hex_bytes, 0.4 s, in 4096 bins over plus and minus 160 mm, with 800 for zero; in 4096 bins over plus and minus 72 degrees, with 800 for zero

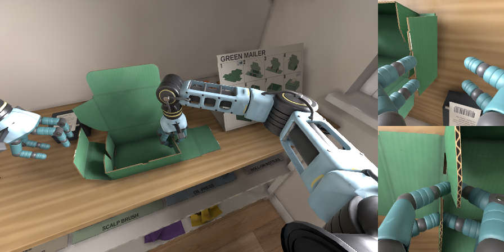R -53 456 381, -1 100 2, -93 0 -36, 0, tips 18 7 123, 19 20 125, -19 6 108, -19 -6 107. L -372 356 275, 33 94 10, -89 34 -30, 58, tips 19 36 120, 19 -38 121, -19 -38 122, -19 38 121. Base. Camera 490, 0 71 71, 100 0 0

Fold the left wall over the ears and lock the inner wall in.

80080E7FE800800800FFF8008008008008008008008008008008008007E86D0AA6A9A7FD7FB9408007E37E98008037F98007FD7FC8007F57F9800800800
